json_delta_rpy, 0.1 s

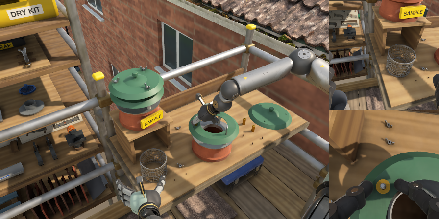R 713 -53 214, 59 -6 -80, -1 -100 7, 27, tips 0 -24 145, 23 102 130, 0 21 146, -23 101 130. L 560 403 304, 81 -43 -40, -47 -88 0, 126, tips 0 76 145, 23 -74 147, 0 -74 147, -23 -74 147. Base. Camera 105 677 1052, 59 -51 -63, -68 -74 -4

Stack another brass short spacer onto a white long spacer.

{"right": {"position": {"x": -1.8, "y": -0.7, "z": 0.8}}}
